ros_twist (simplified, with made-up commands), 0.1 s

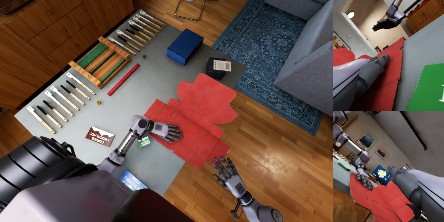R 275 -239 807, 28 65 -71, 27 65 71, 28, tips 55 104 74, 30 143 97, 5 150 106, -20 144 97, -44 122 85. L 293 82 712, 12 -35 -93, -30 88 -37, 29, tips 55 -104 75, 30 -143 97, 5 -153 102, -20 -144 98, -44 -122 85. Base. Camera 204 29 1523, 26 17 -95, 55 -84 0

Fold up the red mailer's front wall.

right_twist: {linear: {x: -0.200, y: 0.136, z: 0.070}, angular: {x: 0.36, y: -0.12, z: -0.15}}
right_gripper: {position: 0.028}
right_thumb: {thumb_x: 0.000, thumb_y: 0.000, thumb_z: 0.000}
right_index: {index_x: 0.000, index_y: 0.000, index_z: 0.000}
right_middle: {middle_x: 0.000, middle_y: 0.000, middle_z: 0.000}
right_ring: {ring_x: 0.000, ring_y: 0.000, ring_z: 0.000}
right_little: {little_x: 0.000, little_y: 0.000, little_z: 0.000}
left_twist: {linear: {x: 0.000, y: 0.000, z: 0.000}, angular: {x: 0.00, y: 0.00, z: 0.00}}
left_gripper: {position: 0.014}
left_thumb: {thumb_x: 0.000, thumb_y: 0.000, thumb_z: 0.000}
left_index: {index_x: 0.000, index_y: 0.000, index_z: 0.000}
left_middle: {middle_x: 0.000, middle_y: 0.000, middle_z: 0.000}
left_ring: {ring_x: 0.000, ring_y: 0.000, ring_z: 0.000}
left_little: {little_x: 0.000, little_y: 0.000, little_z: 0.000}
cmd_vel: {linear: {x: 0.000, y: 0.000}, angular: {z: 0.00}}
